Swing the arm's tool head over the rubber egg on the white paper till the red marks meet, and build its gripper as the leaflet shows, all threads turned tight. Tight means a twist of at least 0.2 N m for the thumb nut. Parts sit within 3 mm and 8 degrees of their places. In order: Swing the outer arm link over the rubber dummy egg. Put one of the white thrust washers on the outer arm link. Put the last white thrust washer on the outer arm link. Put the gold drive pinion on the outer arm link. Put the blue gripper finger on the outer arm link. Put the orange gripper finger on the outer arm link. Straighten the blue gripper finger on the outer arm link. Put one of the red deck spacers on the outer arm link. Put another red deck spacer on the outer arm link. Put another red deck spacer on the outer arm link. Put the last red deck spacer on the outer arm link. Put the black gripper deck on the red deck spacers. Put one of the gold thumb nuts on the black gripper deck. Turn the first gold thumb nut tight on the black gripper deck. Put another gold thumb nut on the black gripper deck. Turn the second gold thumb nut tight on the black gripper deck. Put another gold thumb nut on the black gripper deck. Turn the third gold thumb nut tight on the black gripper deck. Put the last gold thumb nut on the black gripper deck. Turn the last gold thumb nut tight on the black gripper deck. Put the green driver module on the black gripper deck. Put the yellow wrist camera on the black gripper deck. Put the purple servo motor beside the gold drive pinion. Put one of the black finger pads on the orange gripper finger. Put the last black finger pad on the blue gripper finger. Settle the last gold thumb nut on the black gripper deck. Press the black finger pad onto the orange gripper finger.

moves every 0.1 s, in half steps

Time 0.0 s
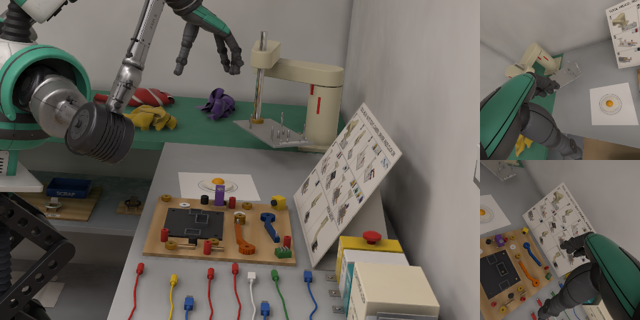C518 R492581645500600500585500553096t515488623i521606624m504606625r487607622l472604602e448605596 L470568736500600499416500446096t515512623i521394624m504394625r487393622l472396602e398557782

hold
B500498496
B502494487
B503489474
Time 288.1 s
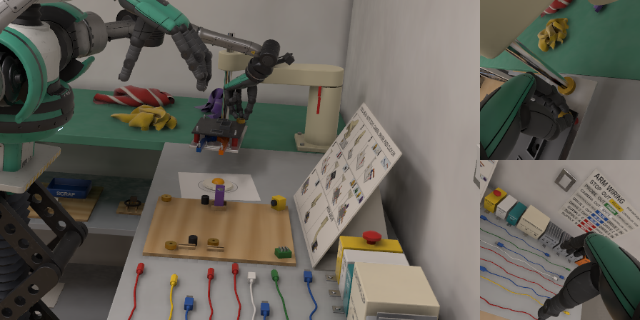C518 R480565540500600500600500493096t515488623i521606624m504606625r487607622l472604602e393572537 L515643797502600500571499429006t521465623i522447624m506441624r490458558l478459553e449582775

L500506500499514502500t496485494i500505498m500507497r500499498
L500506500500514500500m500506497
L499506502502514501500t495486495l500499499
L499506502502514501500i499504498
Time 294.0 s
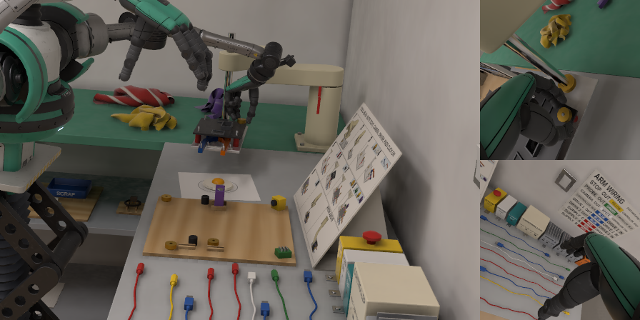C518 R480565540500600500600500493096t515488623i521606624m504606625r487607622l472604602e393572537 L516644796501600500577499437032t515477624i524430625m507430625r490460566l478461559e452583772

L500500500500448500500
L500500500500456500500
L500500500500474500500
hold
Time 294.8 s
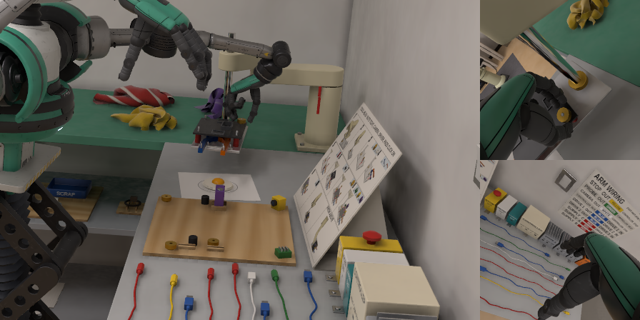C518 R480565540500600500600500493096t515488623i521606624m504606625r487607622l472604602e393572537 L516644796501600500593499464032t515477624i524430625m507430626r490460566l478461559e459586765

Lt500489500i500511500m500512500
L500498500t500490500i500510500m500506500
Lt500497499i499500500m499503498r500500499
Lt501485495i499502498m499508495r500500497l500500498
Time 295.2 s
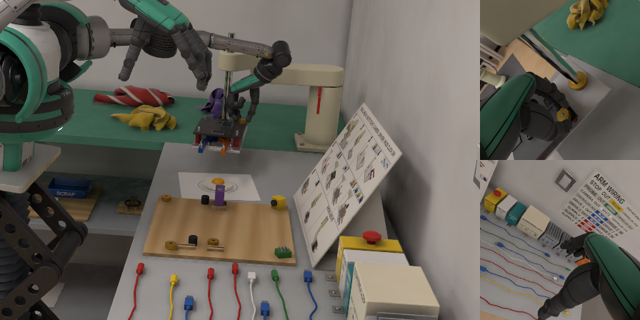C518 R480565540500600500600500493096t515488623i521606624m504606625r487607622l472604602e393572537 L516644796501600500593499464018t515471625i524439625m507436627r490460566l478461559e459586764

Lt502476490i498506496m499513493l501500497
Lt501485495i499504498m500509496r500500497
L498498499500502500500t502485495m500511496r500500497l501499498
L497500500500510500500t501484494i499504499m499512495l501500498
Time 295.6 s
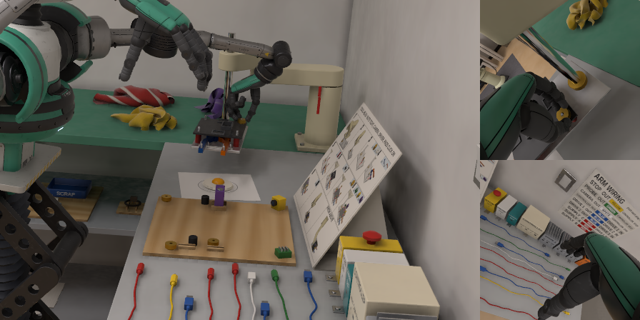C518 R480565540500600500600500493096t515488623i521606624m504606625r487607622l472604602e393572537 L516644796501600500593499463016t515468624i523439624m507435626r490460562l479460556e459586765

L499500502500522500500t501481494i499506499m499514495r500500497l500500498
L499500502500528500500t501478492i499508498m499515494r500500497l500500498
L500500500500528500500t502475490i499509497m500516493l500500498
L498500499500522500500t501478492i499507498m500514494r500499497l500499498
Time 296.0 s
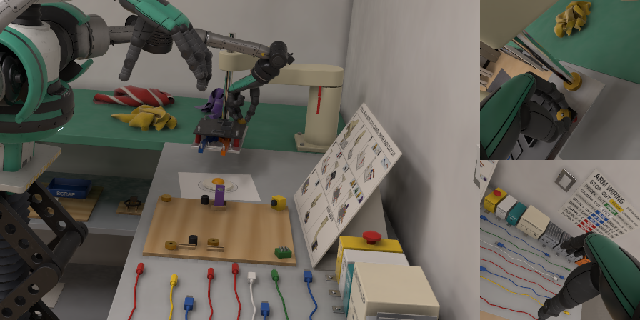C518 R480565540500600500600500493096t515488623i521606624m504606625r487607622l472604602e393572537 L516643796501600500585499447010t516464622i523442624m506437626r491460559l479460554e455584769

L500504500500518500500t501484494i499505498m500512495l500499498
L500504500499518502500t501483493m499511495r499499499
L500504500500518500500t501482493i500504498r499498499l500499499
L500504500500516500500t500481492i500505498m499512495
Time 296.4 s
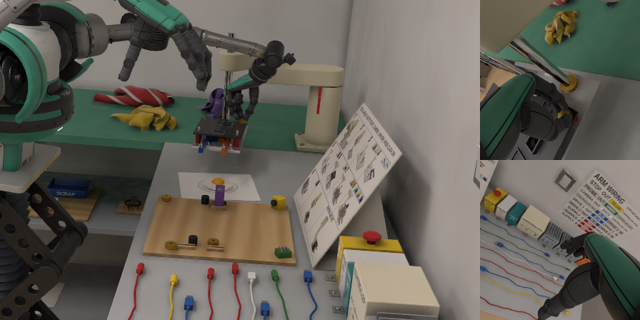C518 R480565540500600500600500493096t515488623i521606624m504606625r487607622l472604602e393572537 L516643796502600500577499436007t518463623i522443623m506439625r490459557l479459552e452583772

L500504500500516500500t500480492
L500506500499518502500t500479491i499506498m500513494
L500506500499518502500
L500506500500516500500t499478490r500499499
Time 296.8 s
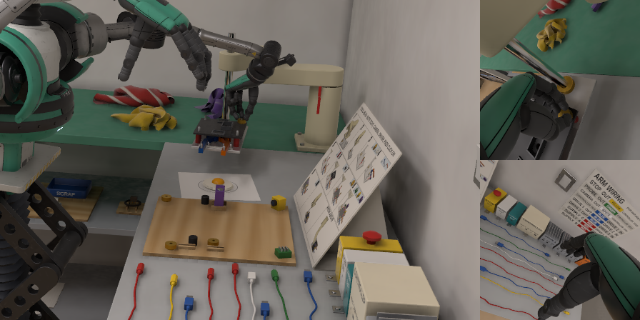C518 R480565540500600500600500493096t515488623i521606624m504606625r487607622l472604602e393572537 L516643796501600500569499428007t520463623i523443623m506440625r490458557l478458551e449583774

L500506500500516500500
L500506500499518502500
L500506500499518502500
L500506500500518500500
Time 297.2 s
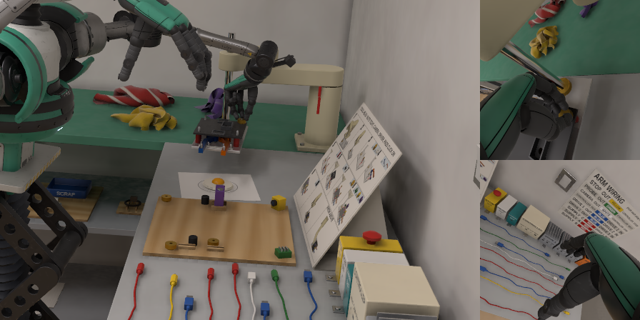C518 R480565540500600500600500493096t515488623i521606624m504606625r487607622l472604602e393572537 L516643796501600500560499420007t521463623i523443623m506440625r490457556l478458551e447582777

L500506500500518500500t497479491
L500506500499518502500
L500506500499516502500e492492506
L500506500499510502500
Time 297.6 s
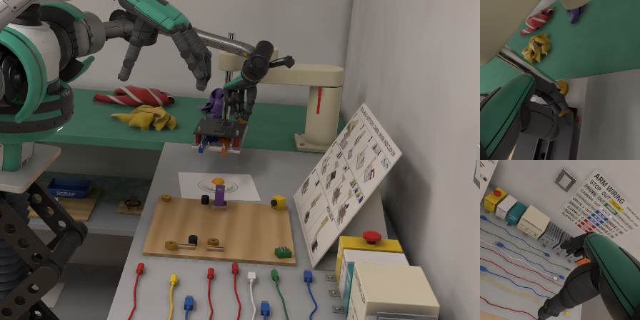C518 R480565540500600500600500493096t515488623i521606624m504606625r487607622l472604602e393572537 L516643796502600500550499413007t523463623i523443623m506441624r490457556l478458551e444581778

hold
hold
L502500501500500500500
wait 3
L500500500500500500500
hold
hold
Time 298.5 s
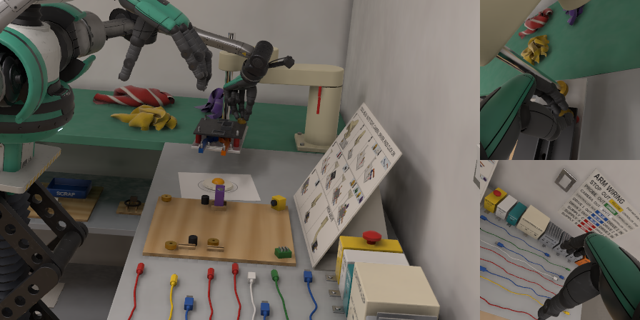C518 R480565540500600500600500493096t515488623i521606624m504606625r487607622l472604602e393572537 L516643796502600500549500413007t523463623i523443623m506441625r490457556l478458551e444581779

hold
Lt496480492i499506498m500511495
Lt496484494i499504499m500508496r500500501
Lt494496498i500496500m500500498r500501502l501502502
Lt492509501i501489502m501491500r500501505l500501504
Lt492514502i501487503m501489501r500502508l501502507
Lt493516502i501488502m501490502l500501506
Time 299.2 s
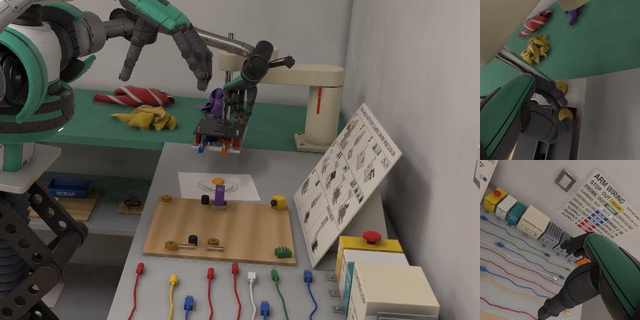C518 R480565540500600500600500493096t515488623i521606624m504606625r487607622l472604602e393572537 L516643796502600500549499413025t516472624i524432625m507432625r490459563l479461557e444581779

Lt495513501i500495501m500495501
Lt499504500i500499500m500499500r500500502l500500502
Lt501499500r500501501
hold
hold
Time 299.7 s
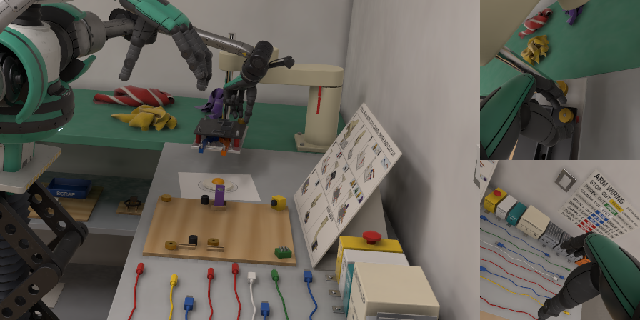C518 R480565540500600500600500493096t515488623i521606624m504606625r487607622l472604602e393572537 L516643796501600500549499413034t515478625i524429626m507429625r490460566l479461560e444581779

L503506500t500499500
L506510500500502500500t500496500i500504500m500503500
L504508498t500491500i500510500m500508500
Lt500487500i500512500m500512500
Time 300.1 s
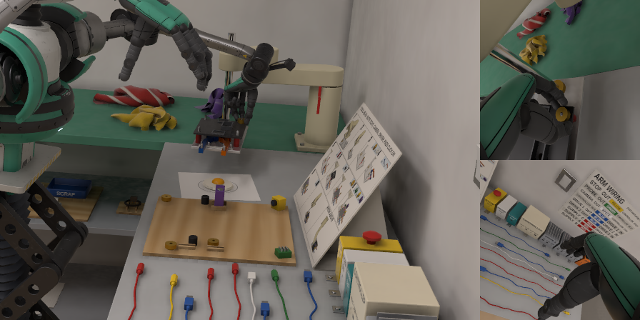C518 R480565540500600500600500493096t515488623i521606624m504606625r487607622l472604602e393572537 L517645796501600500548500413022t515472625i524436626m507434625r490460566l479461560e444581778

L500500500t500495499i500503499m500502499
Lt501487496i499506498m499506497r500499498l500500498
Lt502476490i498510495m499511494r500500497l501500497
L500500500500502500500t503474490i498512496m499512495
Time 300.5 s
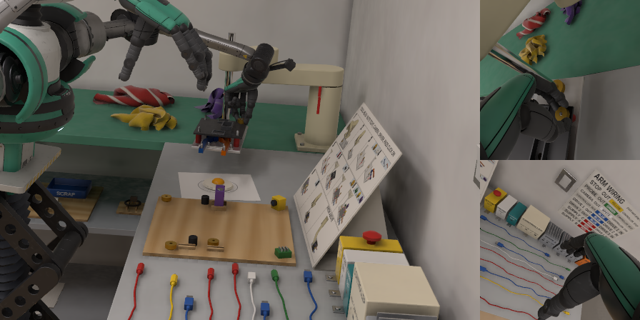C518 R480565540500600500600500493096t515488623i521606624m504606625r487607622l472604602e393572537 L517645796501600500548499412015t516468624i524439625m506435625r490460564l479461558e445581778

L499498502500512500500t501482493i498508497m500510496r500500497l501499497
L497498500500522500500t500482494i498508498m500512496r500500497
L497498500500528500500l500500498
L499498502500528500500t499479492i499510497m500512495r500500497l500500498
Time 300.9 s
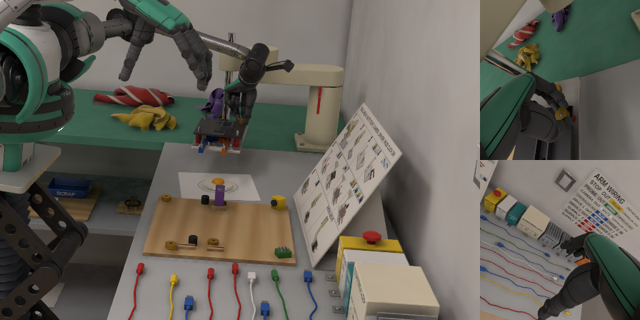C518 R480565540500600500600500493096t515488623i521606624m504606625r487607622l472604602e393572537 L517645796501600500534500406014t519468624i523440625m506437625r490460561l479460555e442581780

L500498500500524500500t498475490i499511496m500513494l500500498
L500498500500520500500t497472488i498512495m500514494r500499497l500499498
L500498500500518500500l500499498
L498498499500516500500t495473488i498510496l500499498
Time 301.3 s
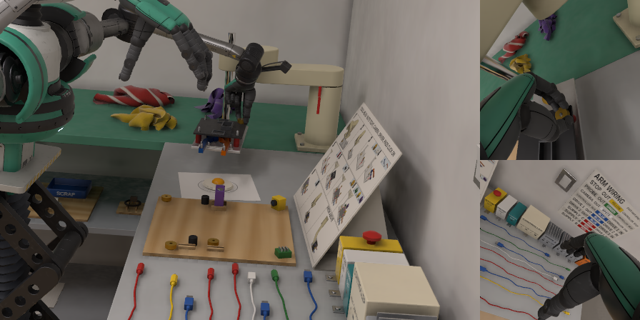C518 R480565540500600500600500493096t515488623i521606624m504606625r487607622l472604602e393572537 L517645796501600500520500402012t520466623i523442624m506437625r490459558l478459552e438582782

L498498499498516499500r499499499
L496498499500518500500t494476490m499515493l500499499
L494498498500518500500
L494498498500516500500t492477490r500499499
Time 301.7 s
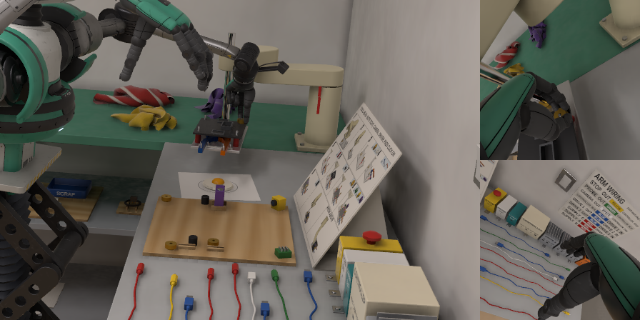C518 R481565540500600500600500493096t515488623i521606624m504606625r487607622l472604602e393572537 L517645796501600500508500400009t521463623i523443624m506437625r490458557l478458551e435582784

L494498498500516500500
L493498499500516500500
L493498499500516500500t491479490i499506498m499516492r500499499
L493498499499518502500
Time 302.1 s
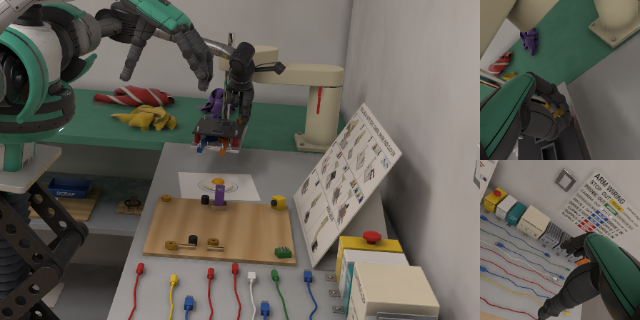C518 R481565540500600500600500493096t515488623i521606624m504606625r487607622l472604602e393572537 L517645796502600500496500400006t520462622i523446623m505436625r490457556l478458551e432583786

L493498499499518502500t490480491i499503499m500517492
L493498499500516500500
L493498499500516500500t498477490i498508497m501516494
L493498499500516500500
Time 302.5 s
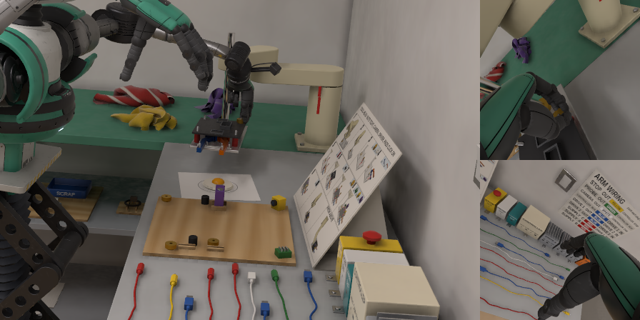C518 R481565540500600500600500493096t515488623i521606624m504606625r487607622l472604602e393572537 L517645796501600500484501401001t522457621i522446623m506437625r490457556l478458551e429583787

hold
L494498498t496483492
Lt495485493i499508497
Lt495487494i499507497m499514494
L498498499500500500500t494488495i499506498m499513495
hold
Lm500514495
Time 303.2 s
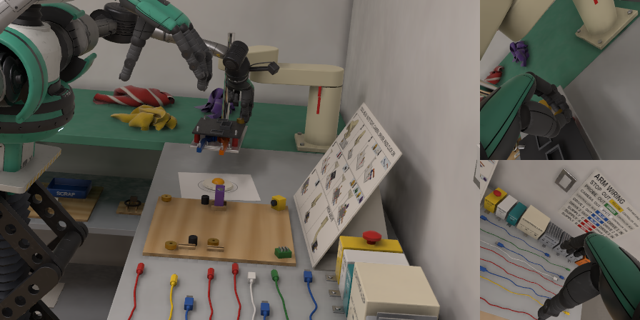C518 R480565540500600500600500493096t515488623i521606624m504606625r487607622l472604602e393572537 L517644796502600500481501402001t524457622i523446624m506437626r490457556l478458551e428584788

Lt494487495i499507498
L498498499
hold
L498500499t494485494i499507497m500514494
L498500499
L498498499
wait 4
Lt496487495i498505498m500513494r500500501
Lt493499499i500497500m500505497r500501502l501501503
Lt491513501i501488501m500496498r500502505l501503505
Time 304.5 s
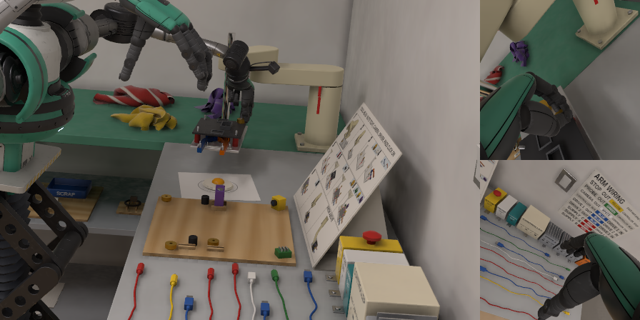C518 R480565540500600500600500493096t515488623i521606624m504606625r487607622l472604602e393572537 L517644796501600500481501402001t524458622i523446624m506437626r490458557l478458551e428584787

Lt491519502i501488501m500492499r500502508l501502507
Lt490520502i500486501m500492499
Lt492516501l500500504
L499500502t498505500m500498500r500500502
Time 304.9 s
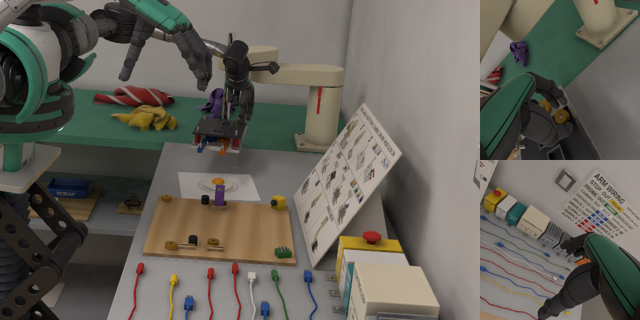C518 R480565540500600500600500493096t515488623i521606624m504606625r487607622l472604602e393572537 L517644796501600500481501402033t514478624i524431625m506429625r490460564l479461558e428584787

Lt501500500r500500502
Lt502497500m500501500
hold
hold
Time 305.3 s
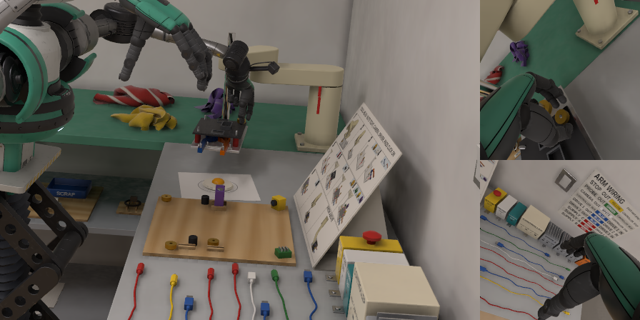C518 R480565540500600500600500493096t515488623i521606624m504606625r487607622l472604602e393572537 L517644796501600500481501402033t515477624i524429625m506429625r490460566l479461560e428584787

L493498499
L487498497500498500500
L490498497498484499500
L496498499497466500500
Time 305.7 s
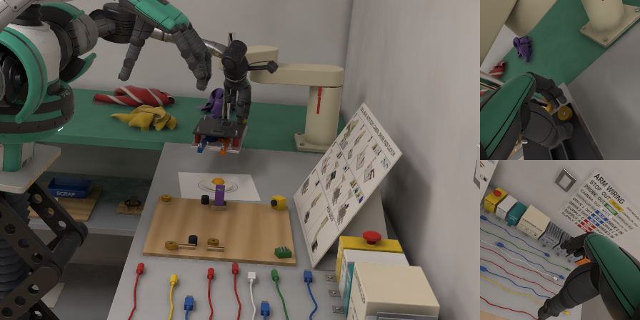C518 R480564540500600500600500493096t515488623i521606624m504606625r487607622l472604602e393572537 L515644796502600500489500401033t515477624i524429625m506429625r490460566l479461560e427584788

L500500500499452502500
L500500500499444502500
L500500500500442500500
L500500500500442500500
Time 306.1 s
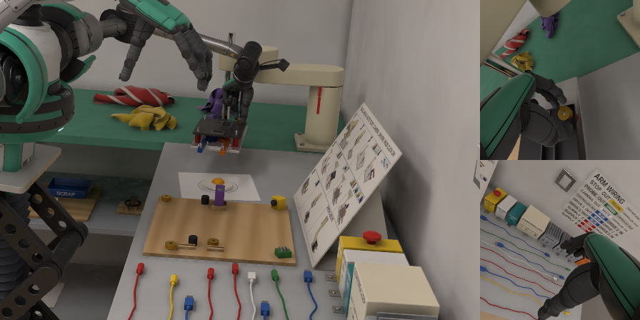C518 R480565540500600500600500493096t515488623i521606624m504606625r487607622l472604602e393572537 L515644795502600500529499404033t515477624i524429625m506429625r490460566l479461560e437582783

L500500500500442503500
L502498501499442502500
L500498500500442500500
L500500500500442500500
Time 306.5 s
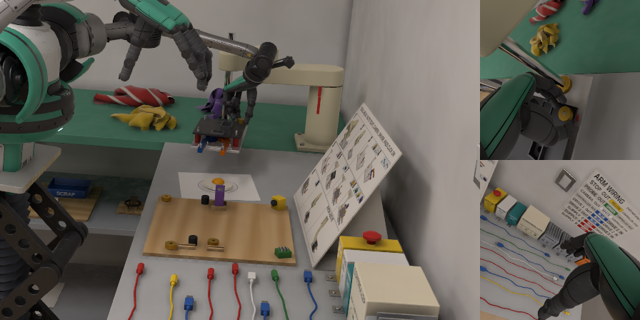C518 R480565540500600500600500493096t515488623i521606624m504606625r487607622l472604602e393572537 L515644795502600500567499425033t515477624i524429625m506429625r490460566l479461560e446583777

L500500500500442500500
L499500502500442500500
L500500500499448502500
L500498500499458502500
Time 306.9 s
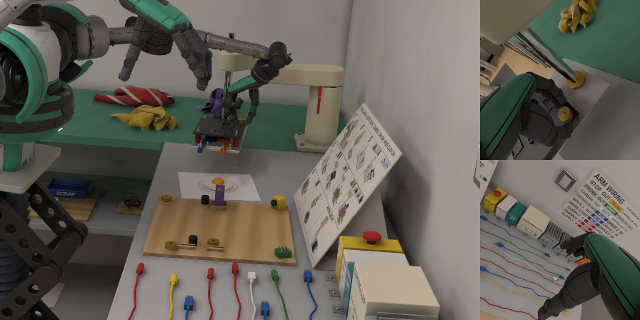C518 R480565540500600500600500493096t515488623i521606624m504606625r487607622l472604602e393572537 L515644795501600499590499457033t515477624i524429625m506429625r490460566l479461560e455585769

L500498500500476500500
hold
hold
L500500500500500500500
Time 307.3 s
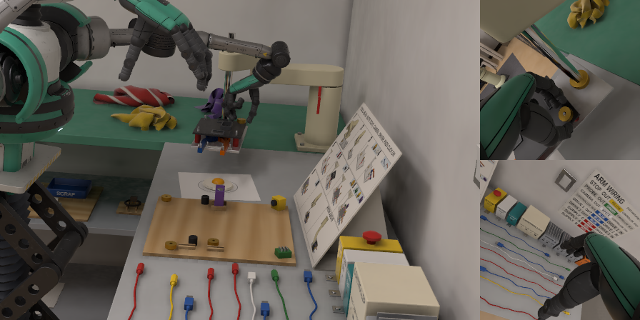C518 R480565540500600500600500493096t515488623i521606624m504606625r487607622l472604602e393572537 L515644795501600499593498464033t515477624i524429625m506429625r490460566l479461560e457586766

L500500500
hold
hold
L502498504
L505498507t500498500i500502500m500502500
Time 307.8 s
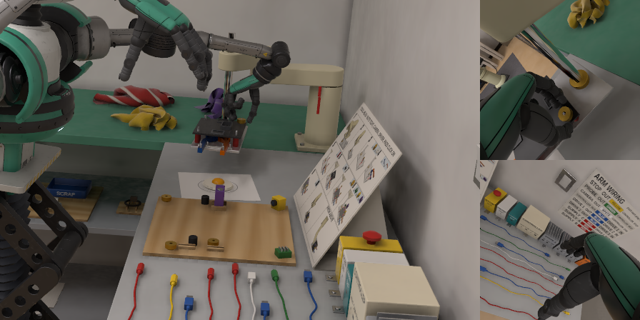C518 R480565540500600500600500493096t515488623i521606624m504606625r487607622l472604602e393572537 L515644796501600499593498464033t515477624i524429625m506429625r490460566l479461560e458586766

Lt500493500i500507500m500508500
Lt500489500i500511500m500511500
Lt500489500i500511500m500510500
Lt500496499i500500499m500501499r500500499
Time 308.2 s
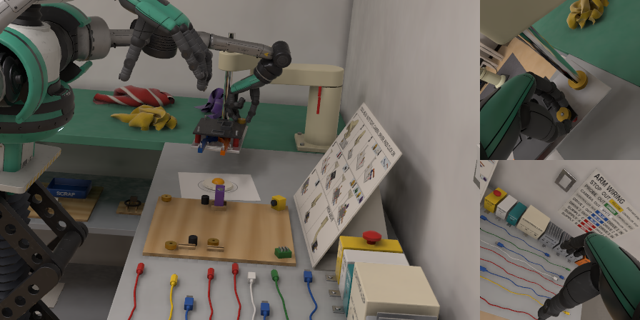C518 R480565540500600500600500493096t515488623i521606624m504606625r487607622l472604602e393572537 L516644796501600499593499464018t515471625i524438626m506436626r490460566l479461560e458587765

Lt502486495i499503498m500505496r500500497l500500497
L502500501500502500500t502480492i498505497m500507495l501500497
L499500502500512500500t502485495i499504499m500507497r500500497
L499498502500522500500t501486495i499505498m500508497r500500497l501499498
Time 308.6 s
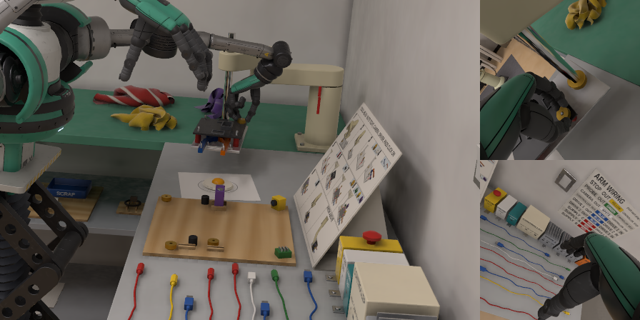C518 R481565540500600500600500493096t515488623i521606624m504606625r487607622l472604602e393572537 L516644796501600499592498461016t515468623i523437624m506435625r490460563l479461557e458586766

L499498502500526500500t501483494i499507498m500510496l501500498
L499500502500528500500t501480492i499509497m500511495r500500497l500500498
L499500502500524500500t501478491i499509497m500512495r500500497l500500498e482486518
L499502502500520500500t501480492m500511495l500500498
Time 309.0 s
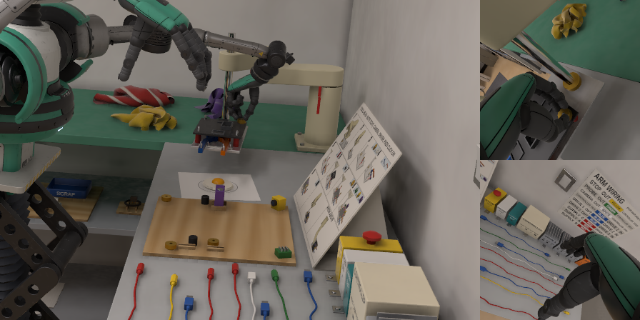C518 R480565540500600500600500493096t515488623i521606624m504606625r487607622l472604602e393572537 L516643796502600499583498444008t516463622i523442623m506438624r490460560l479460554e454584770

L500504503500518500500t501485494i499504499m499508497r500499497l500499498
L500504503500518500500t501484493i499504498l500499498
L500504503502516501500t501483493i499505498m500509496
L499504502500516500500t501482492m500509496r499499499l500499499
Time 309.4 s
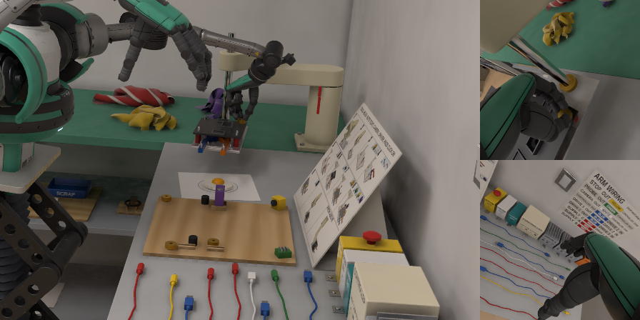C518 R480565540500600500600500493096t515488623i521606624m504606625r487607622l472604602e393572537 L516643796502600500576499435008t518463622i523442623m505438624r490459557l479459552e451583773

L500504503500518500500
L500504503500518500500
L500504503500512500500t500481492i499506498m500509496r500498499
L500504503499508502500
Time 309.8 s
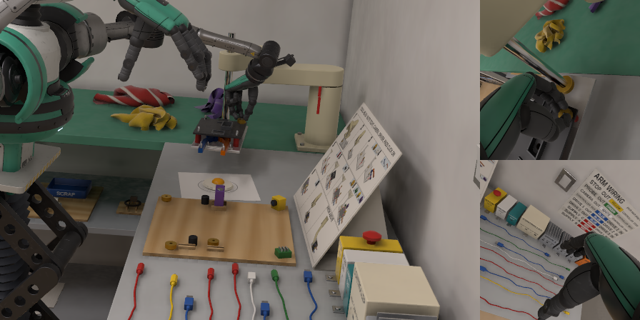C518 R480565540500600500600500493096t515488623i521606624m504606625r487607622l472604602e393572537 L516643796502600500568499427008t519463622i523441623m505439624r490458556l478458551e449582775

L500506503499506502500
L500506503500506500500
L500506503500506500500
L500506503500508500500
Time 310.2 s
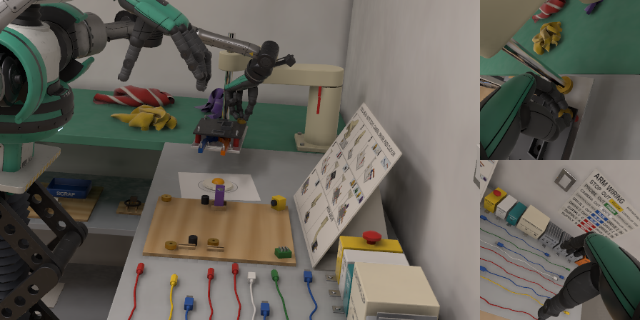C518 R480565540500600500600500493096t515488623i521606624m504606625r487607622l472604602e393572537 L516643796502600500565498424008t520463622i523441623m505439624r490457556l478458551e448582776

L500506503500512500500
L500506503502516501500
L500506503500516503500
L500506503499516502500
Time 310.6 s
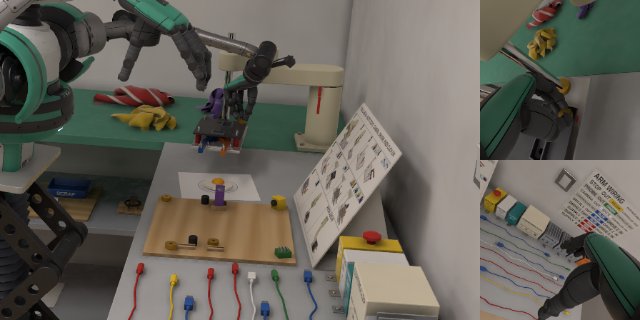C518 R480565540500600500600500493096t515488623i521606624m504606625r487607622l472604602e393572537 L516643796501600500558499418008t521463622i523441623m505439623r490457556l478458551e446582777

L500506503500518500500
L499506502500518500500
hold
hold
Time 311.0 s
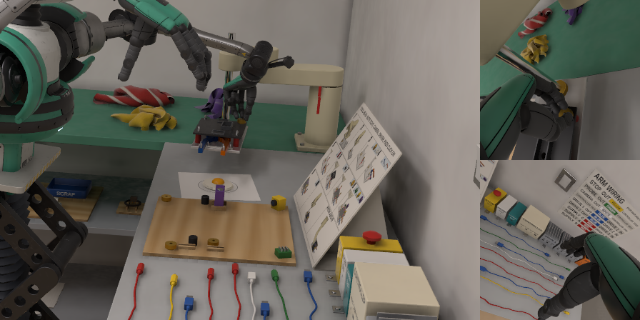C518 R480565540500600500600500493096t515488623i521606624m504606625r487607622l472604602e393572537 L516643796502600500549499413007t522463622i522442623m505440623r490457556l478458551e443582779

L502506501
hold
L502500501500500500500
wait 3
L500500500
hold
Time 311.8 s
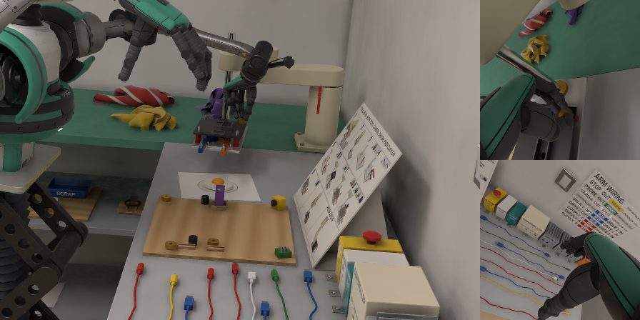C518 R480565540500600500600500493096t515488623i521606624m504606625r487607622l472604602e393572537 L516643796502600500549499413007t522463622i523442623m505439623r490457556l478458551e444582779

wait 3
Lt496485494i500504499m500506497r500501501
Lt494497499i500497501m501499500r500502503l501501503
Lt493510501i501490502m501492501r500501505l501503505
Lt493514502i501488502m501490502r500502508l500502504
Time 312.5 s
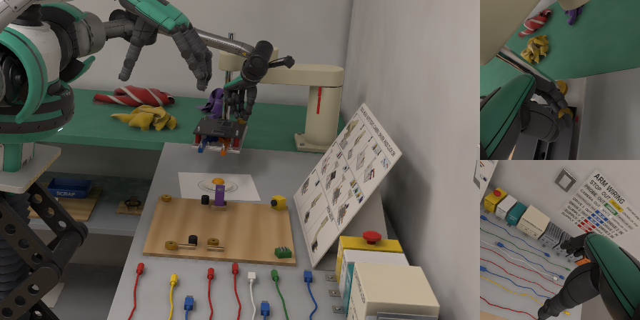C518 R480565540500600500600500493096t515488623i521606624m504606625r487607622l472604602e393572537 L516643796502600500549499413015t518466622i523436624m506435624r490458560l479461555e444582779

Lt494516502i501488502m501491502l500501503
Li500495501m500496501l500500502
Lt499503500i500499500m500499500r500500502
Lt500499500i500501500l501500502
Lt501498500
Ll500500502
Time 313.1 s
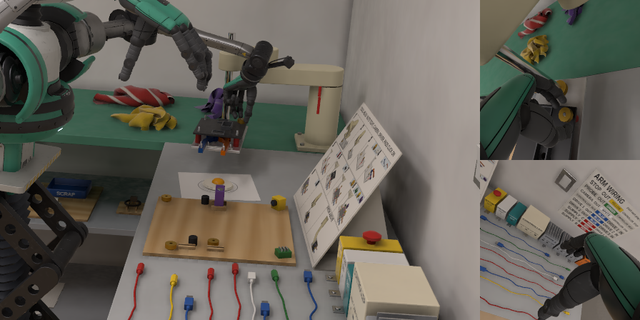C518 R480565540500600500600500493096t515488623i521606624m504606625r487607622l472604602e393572537 L516643796502600500549499413033t515477624i524429625m506429625r490460566l479461559e443582779

Ll500500501
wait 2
L502502501
L503508503t500501500
L502510501499502502500t500495500i500506500m500506500
